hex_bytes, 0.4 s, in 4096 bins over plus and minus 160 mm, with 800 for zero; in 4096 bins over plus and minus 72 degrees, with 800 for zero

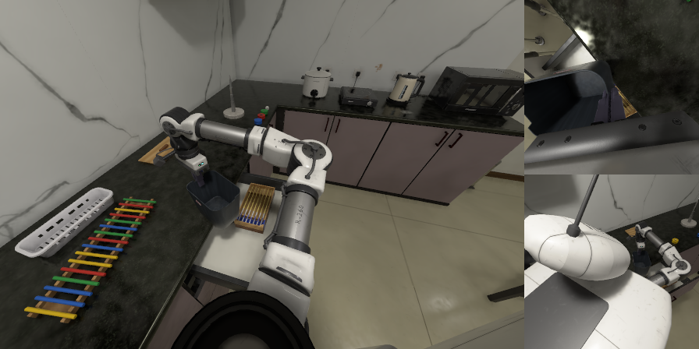R -220 441 435, 4 100 -3, -76 5 64, 2. Base. Head -14 43. Camera 1479, 0 68 73, 100 0 0

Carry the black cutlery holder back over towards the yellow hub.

64F7EC80B8017E257BFFF800800800800800
